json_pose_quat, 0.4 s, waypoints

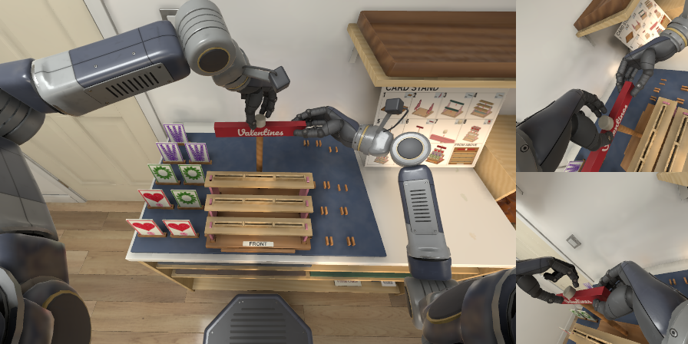R 507 -98 306, -2 97 -26, 100 2 -1, 18, tips 15 31 124, 21 63 126, 4 64 125, -12 64 122, -27 66 109. L 506 -3 337, 0 1 -100, -84 54 1, 36, tips 15 -21 125, 23 -72 125, 7 -72 125, -10 -40 66, -21 -39 59. Base. Head 0 54. Camera 106 0 682, 58 0 -81, 0 -100 0
{"right": {"position": [0.507, -0.098, 0.306], "rotation": [0.437, -0.558, -0.564, -0.424], "gripper": 0.018, "thumb": [0.015, 0.031, 0.124], "index": [0.021, 0.063, 0.126], "middle": [0.004, 0.064, 0.125], "ring": [-0.012, 0.064, 0.122], "little": [-0.027, 0.066, 0.109]}, "left": {"position": [0.506, -0.003, 0.337], "rotation": [0.000, 0.480, -0.877, -0.004], "gripper": 0.036, "thumb": [0.015, -0.021, 0.125], "index": [0.023, -0.072, 0.125], "middle": [0.007, -0.072, 0.125], "ring": [-0.010, -0.040, 0.066], "little": [-0.021, -0.039, 0.059]}, "base": [0.000, 0.000, 0.000], "head": [0.000, 0.950]}

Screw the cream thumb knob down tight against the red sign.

{"right": {"position": [0.508, -0.098, 0.306], "rotation": [0.435, -0.561, -0.561, -0.426], "gripper": 0.017, "index": [0.020, 0.064, 0.125]}, "left": {"position": [0.506, -0.003, 0.338], "rotation": [0.000, 0.795, -0.606, -0.002], "gripper": 0.022, "thumb": [0.015, -0.029, 0.125], "index": [0.023, -0.066, 0.126], "middle": [0.007, -0.066, 0.125], "ring": [-0.010, -0.040, 0.065]}}
